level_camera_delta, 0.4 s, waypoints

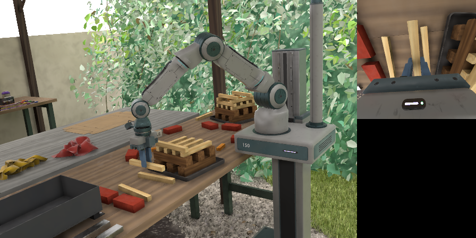R -172 500 1353, 0 100 0, 62 0 78, 19. Base. Camera 585, -2 24 97, 100 9 0

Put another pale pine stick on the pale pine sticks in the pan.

R587414584500507499493 B500500500
